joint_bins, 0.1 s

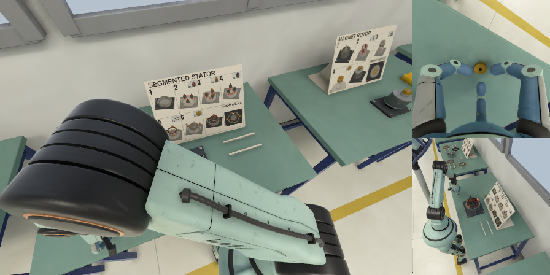R joints -65 42 103 -8 33 -15, 205 466 29, 1 1 -100, 6 100 1, 36, tips 0 -26 132, 22 13 133, -22 13 132. Torso joints 317. Base. Camera 36 187 698, 53 -18 -83, -32 -95 0

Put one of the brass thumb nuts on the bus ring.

128 129 128 128 127 129 64 128 128 128 128 128 128 128 128 128 128 128 128 128
